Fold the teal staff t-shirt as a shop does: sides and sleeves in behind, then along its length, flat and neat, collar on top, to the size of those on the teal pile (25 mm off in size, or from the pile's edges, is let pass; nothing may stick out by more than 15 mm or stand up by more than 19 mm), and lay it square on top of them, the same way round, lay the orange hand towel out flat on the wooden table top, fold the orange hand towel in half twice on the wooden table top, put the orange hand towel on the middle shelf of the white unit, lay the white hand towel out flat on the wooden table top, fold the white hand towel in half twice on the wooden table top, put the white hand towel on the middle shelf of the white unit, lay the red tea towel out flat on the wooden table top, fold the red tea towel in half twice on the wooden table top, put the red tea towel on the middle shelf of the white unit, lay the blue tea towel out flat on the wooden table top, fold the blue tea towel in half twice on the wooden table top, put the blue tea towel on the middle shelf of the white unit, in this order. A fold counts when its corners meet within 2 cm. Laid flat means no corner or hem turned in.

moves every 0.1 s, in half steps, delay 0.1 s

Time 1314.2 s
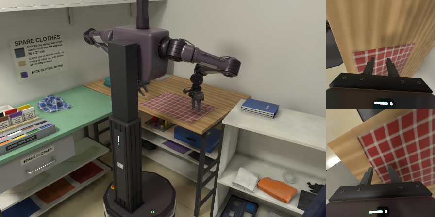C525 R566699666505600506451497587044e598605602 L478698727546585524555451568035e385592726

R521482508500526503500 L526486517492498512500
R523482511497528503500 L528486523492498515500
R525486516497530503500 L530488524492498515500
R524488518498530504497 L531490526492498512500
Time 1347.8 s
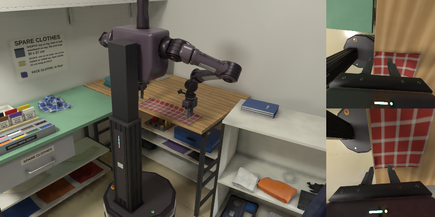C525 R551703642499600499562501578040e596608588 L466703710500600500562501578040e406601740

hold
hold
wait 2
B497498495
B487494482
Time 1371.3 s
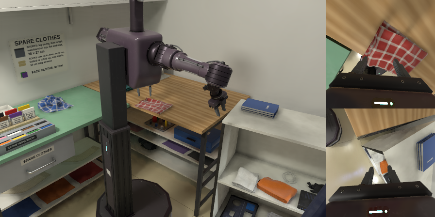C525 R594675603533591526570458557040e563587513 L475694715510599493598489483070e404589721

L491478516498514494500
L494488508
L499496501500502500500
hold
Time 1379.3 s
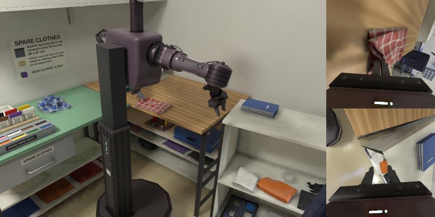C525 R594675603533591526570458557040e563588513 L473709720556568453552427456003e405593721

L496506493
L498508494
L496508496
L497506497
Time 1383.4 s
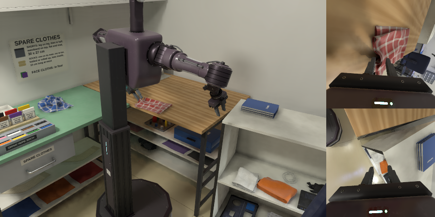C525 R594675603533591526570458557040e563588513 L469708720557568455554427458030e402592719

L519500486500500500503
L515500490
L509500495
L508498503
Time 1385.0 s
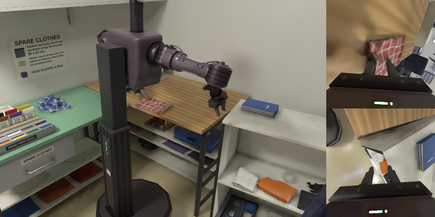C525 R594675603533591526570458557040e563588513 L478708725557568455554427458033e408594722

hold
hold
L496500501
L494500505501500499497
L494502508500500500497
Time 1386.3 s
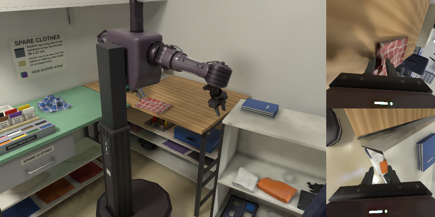C525 R594675603533591526570458557040e563588513 L471709732558568455554427458030e408595722

L473494508501500501495
L464490502
L461488495
L465490485
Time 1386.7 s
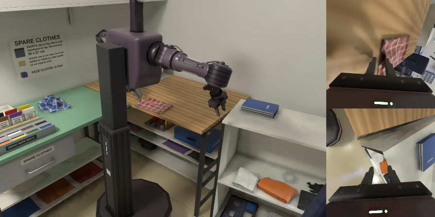C525 R594675603533591526570458557040e563588513 L463707733557569455554428458025e404593720

L469496480501500501500
L469498471
L468498464
L471498467
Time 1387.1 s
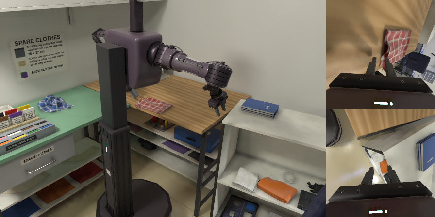C525 R594675603533591526570458557040e563588513 L456707726557570456555428457025e399590717

L477498475
L490498485
hold
hold
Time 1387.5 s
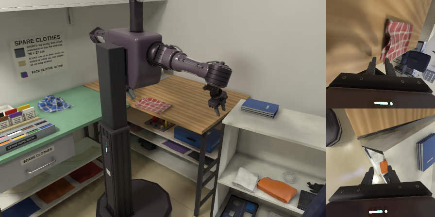C525 R594675603533591526570458557040e563588513 L454707724557570456555428457025e397589716

hold
L499500499504500504500
L497500497509500510500
L498500494513500518500
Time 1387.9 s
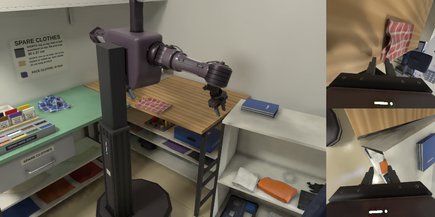C525 R594675603533591526570458557040e563588513 L454707724553574459559433454025e396588715

L498502494516500521500
L498502494518500524500
L498504494518500524500
L499502496518500524500
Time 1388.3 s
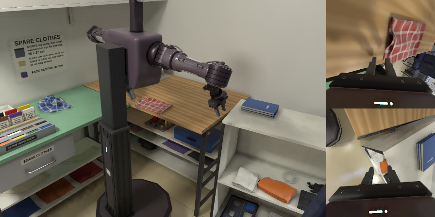C525 R594675603533591526570458557040e563588513 L454708723540586468568449447025e393586713

L496502496518500524500
L499504496518500524500
L500504494518500524500
L502504493518500524500
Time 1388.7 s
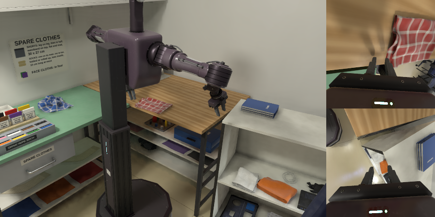C525 R594675603533591526570458557040e563588513 L454709722522596483576473441025e393586713

L505504490518500524500
L509506489518502524500
L508506491518500524500
L506506492518500524500
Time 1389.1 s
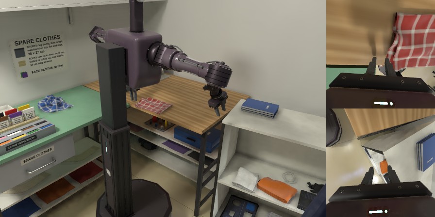C525 R594675603533591526570458557040e563588513 L455711721506600495579492439025e398589717

L506506492517500522500
L503506495512500513500e541512522
L500508497505500506500
L497508500
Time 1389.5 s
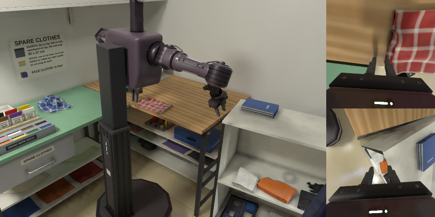C525 R594675603533591526570458557040e563587513 L456712720495600504579507439025e405591721

L496510498
L497508500
L499506499
hold
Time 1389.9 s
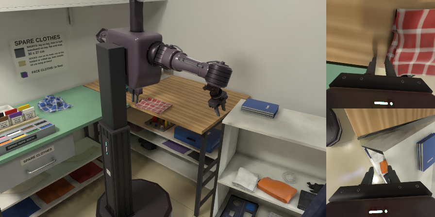C525 R594675603533591526570458557040e563587513 L456714720495600504579507439024e406592722

hold
L496502496
L496502493
L494502490
L491502487
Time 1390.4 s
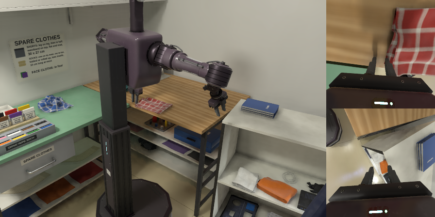C525 R594675603533591526570458557040e563587513 L456714719495600504579507439024e406592721

L490502485
L491502487
L491502487
L492502485
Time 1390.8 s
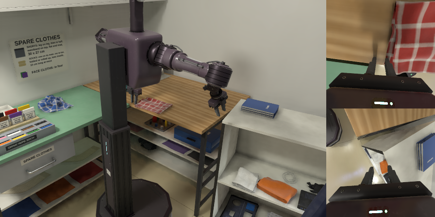C525 R594675603533591526570458557040e563587513 L454714716495600504579507439024e405591721

L492502485
L492502485
L492502485
L492502485
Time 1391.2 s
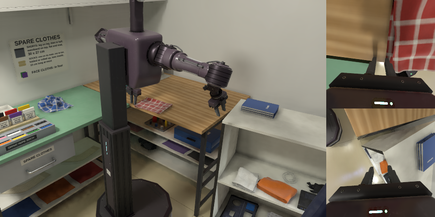C525 R594675603533591526570458557040e563587513 L454714714495600504579507439024e404591721

L494502487
L496502490
hold
L497502497
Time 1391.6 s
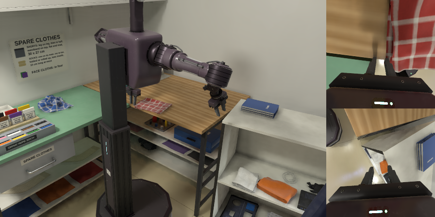C525 R594675603533591526570458557040e563587513 L453714712495600504579507439024e404591720

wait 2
L497500497
L497496497
L497492500
L497488500
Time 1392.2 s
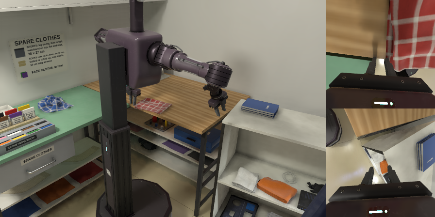C525 R594675603533591526570458557040e563587513 L453713712495600504579507439025e403591720

L497484500497500497500
L497480503496500493500
L495478510492500488500
L492478515490500485500
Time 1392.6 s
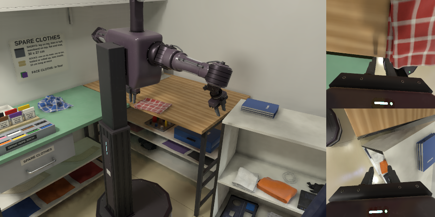C525 R594675603533591526570458557040e563587513 L452709714501600499579499439025e398588717

L490476522490500485500
L490472525489500488500
L490476522491500490500
L493482517495500491500
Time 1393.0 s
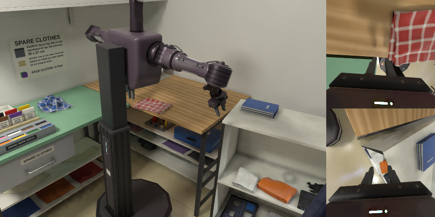C525 R594675603533591526570458557040e563587513 L450704719510599492578487439025e390585711

L495490507
L497496503499500499500
hold
hold
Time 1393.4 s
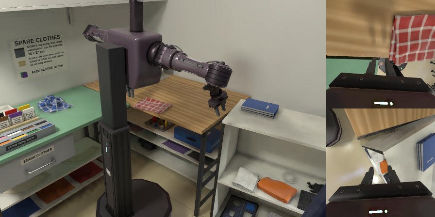C525 R594675603533591526570458557040e563587513 L450703720511599491578486439025e389584709

hold
hold
L503500497496498496500
L506502498492498491500
L510502499488496484500
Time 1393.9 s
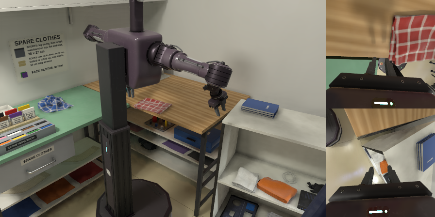C525 R594675603533591526570458557040e563587513 L451703720514599489578483440025e389584709

L513502499486492478497
L513504499484492476500
L510504499483494475500
L510504499483494475500
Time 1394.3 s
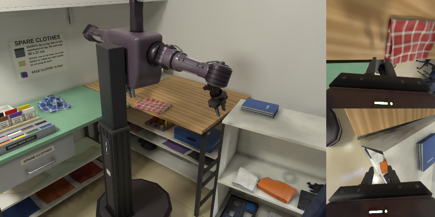C525 R594675603533591526570458557040e563587513 L453704720530593479577464447022e388584709

L510506499484492476500
L510506499486492475500
L509506498486492475500
L507506499486492475500
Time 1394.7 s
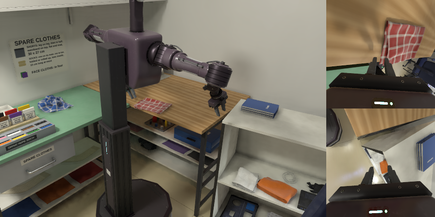C525 R594675603533591526570458557040e563587513 L456705720548583471571444456022e390585710

L507508499486492475500
L504506499488492481500
L501504499492494485500
hold
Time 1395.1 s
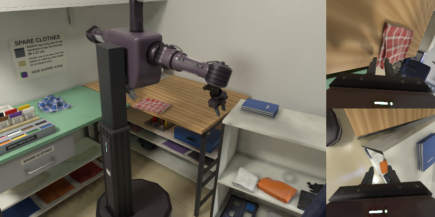C525 R594675603533591526570458557040e563587513 L457707720562571466563430467022e393587713

L500500497
L500500497500500500500
hold
hold
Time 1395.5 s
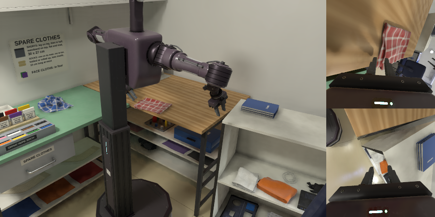C525 R594675603533591526570458557040e563587513 L457707720564569466561428468022e394587714

L503500497
L510504494
L516508488499500499500
L518510487
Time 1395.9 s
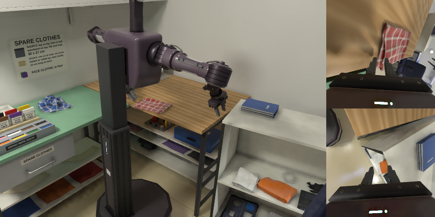C525 R594675603533591526570458557040e563587513 L460709719564569466561428468022e395588715

L519508488
L518504490500500497500
L515502490
L513502491
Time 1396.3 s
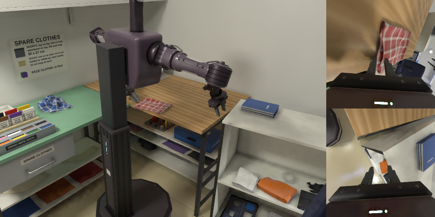C525 R594675603533591526570458557040e563587513 L463710717565568465560427468022e397590716

L513500491
L512500492
L510500491
L512500489
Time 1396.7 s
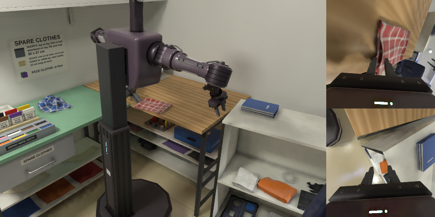C525 R594675603533591526570458557040e563587513 L466710715565568466560427468021e398590717

L513500491
L513498491
L512498492
L512500492
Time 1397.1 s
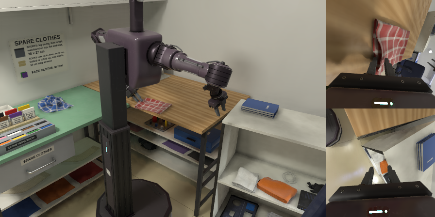C525 R594675603533591526570458557040e563587513 L469710714565568465560427468022e399591717

L510498494
L506498495
hold
L500500497
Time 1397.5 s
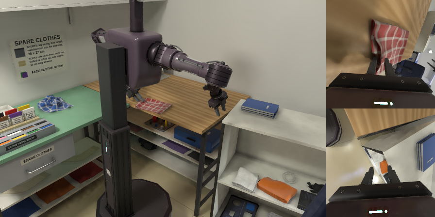C525 R594675603533591526570458557040e563587513 L471710713565568466560427468022e400591718

hold
hold
hold
L500498497500500500490
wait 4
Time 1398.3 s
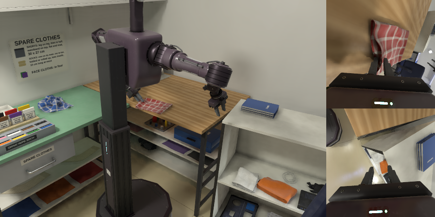C525 R594675603533591526570458557040e563587513 L471710713565568465560427468012e400591718

hold
L499498499500500500494
L499498499500500500494
hold
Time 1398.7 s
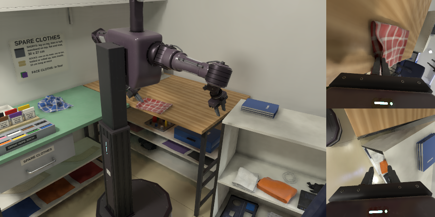C525 R594675603533591526570458557040e563587513 L471710713565568465560427468004e400591718

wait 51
L499500501
L497500503500502500500
L494500502500504500500
L496498504500504500500
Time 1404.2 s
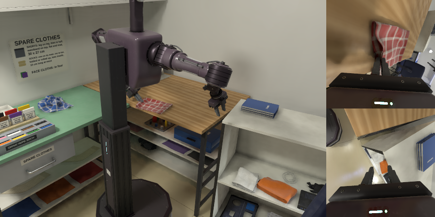C525 R594675603533591526570458557040e563587513 L470710713564568464560427467004e400591718

L494498505500504500500
L493500507500504500500
L493500507500506500500
L494498505
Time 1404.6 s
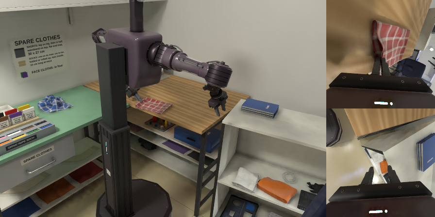C525 R594675603533591526570458557040e563587513 L469711715562568462558427465004e400591718

L496498504501504499500
L496500501
L497500500
hold
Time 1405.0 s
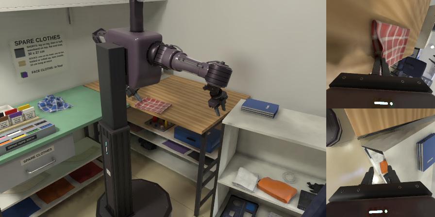C525 R594675603533591526570458557040e563587513 L469711716562568461558427464004e401591718

hold
L500494497501500501508
L502492496501500501516
L504490496
L504492496
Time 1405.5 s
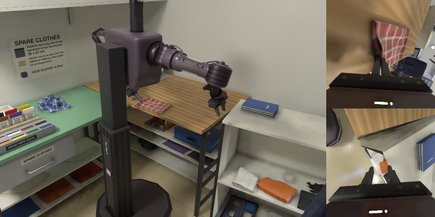C525 R594675603533591526570458557040e563587513 L469709715562568461558427464015e400591718

hold
hold
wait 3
L497498500
L493500501
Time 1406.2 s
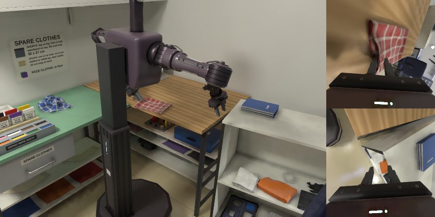C525 R594675603533591526570458557040e563587513 L469709715562568461558427464020e399590718

L490500504
L486502505
L484500506
L484500506500498500500
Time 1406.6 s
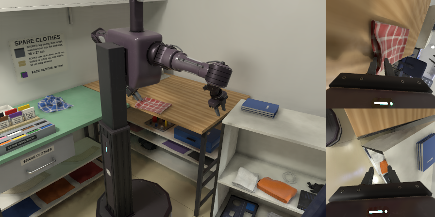C525 R594675603533591526570458557040e563587513 L467709716562568461558427464020e399590717

L485498508
L483498507500496500503
L481498506500496500500
L478496506501496501500
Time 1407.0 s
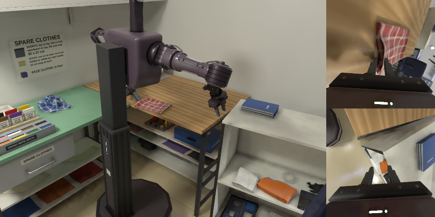C525 R594675603533591526570458557040e563587513 L463709718563568463559427465020e398590716

L477492507503494503500
L476486503502494506500
L479486497502496506500
L483488499503498503500
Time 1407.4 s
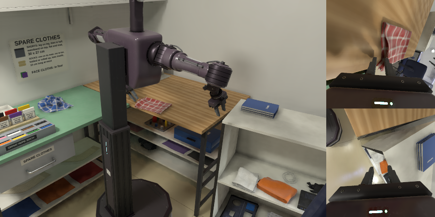C525 R594675603533591526570458557040e563587513 L458707719562571467563430466023e393587713

L492492499
hold
hold
L503500492501504501503
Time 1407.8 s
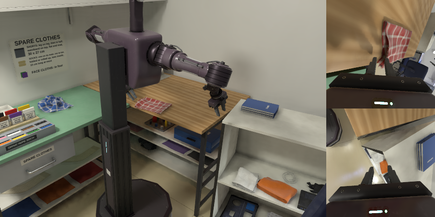C525 R594675603533591526570458557040e563587513 L457706719561572467563430466023e392586712

L504498483503508503509
L507498475502514506500
L510500472504518507515
L512500471505518506500
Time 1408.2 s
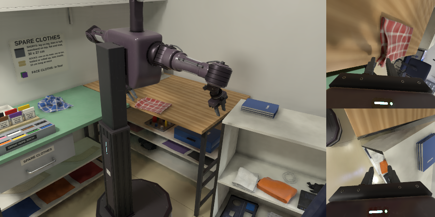C525 R594675603533591526570458557040e563587513 L459707715555575463562434459039e393586713

L511500474505518506505
L511502477504518507500
L514502480504516504500
L514502482503510503500
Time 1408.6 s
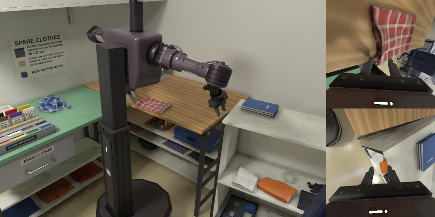C525 R594675603533591526570458557040e563587513 L461707711548578459559437449044e394587714

L511504485
L508506488
L502508493
L500508497
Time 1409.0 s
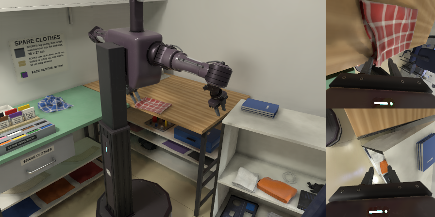C525 R594675603533591526570458557040e563587513 L464708708546579459558438447044e396588715

L499508499
L499506499
L499504499
hold
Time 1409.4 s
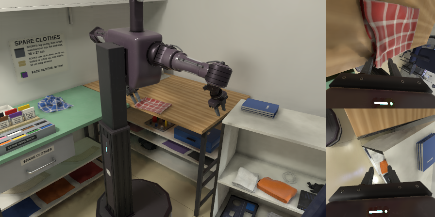C525 R594675603533591526570458557040e563587513 L464709708546579459559438447043e397588716

hold
L499506496500496500500
L499504496500492500500
L498504494500488500500
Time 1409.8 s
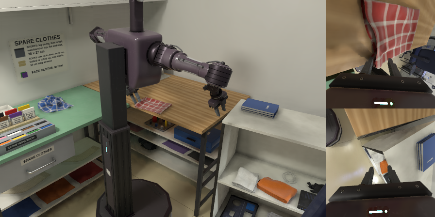C525 R594675603533591526570458557040e563587513 L464709708547579460560439449043e396588716

L499504493500484500500
L498504491500484500500
L498504491499484499500
L498504491499482499500
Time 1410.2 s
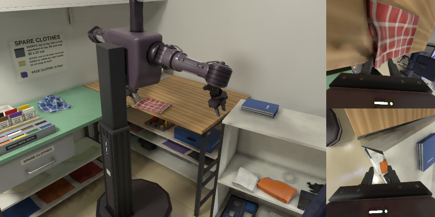C525 R594675603533591526570458557040e563587513 L464709707551579466565439456043e394587714

L498504491500482500500
L496504490499482501500
L498504491499482501500
L499504493500482500500
